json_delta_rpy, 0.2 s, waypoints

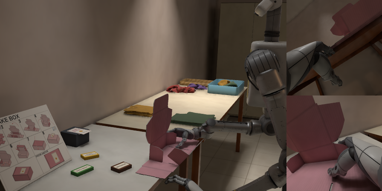R 518 -74 811, 29 84 -45, 94 -15 32, 70, tips 12 12 134, 24 99 135, 7 98 135, -12 96 131. L 383 274 705, 88 -6 -47, -46 4 -89, 98, tips 9 6 133, 25 -108 136, 7 -109 135, -11 -109 131. Base. Camera -40 1653 1429, 38 -90 -19, -92 -40 2

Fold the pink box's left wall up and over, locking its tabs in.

{"right": {"position": {"x": 2.6, "y": -1.0, "z": -8.0}, "rotation": {"roll": -1.1, "pitch": -0.9, "yaw": 0.1}, "grip": 0.88, "thumb": {"thumb_x": -3.2, "thumb_y": -19.0, "thumb_z": -1.0}, "index": {"index_x": 1.0, "index_y": 2.0, "index_z": 1.0}, "middle": {"middle_x": 0.0, "middle_y": 4.0, "middle_z": 0.0}, "ring": {"ring_x": 0.0, "ring_y": 6.0, "ring_z": 0.0}}, "left": {"position": {"x": 13.7, "y": 3.7, "z": 42.0}, "rotation": {"roll": 0.1, "pitch": 0.4, "yaw": -0.4}, "thumb": {"thumb_x": -0.2, "thumb_y": 0.0, "thumb_z": 0.0}, "index": {"index_x": 0.1, "index_y": 0.0, "index_z": 0.0}, "middle": {"middle_x": 0.0, "middle_y": -0.6, "middle_z": 0.0}, "ring": {"ring_x": 0.0, "ring_y": 0.2, "ring_z": 0.0}}, "base": {"forward": 0.0, "left": 0.1, "turn_left": 0.0}}
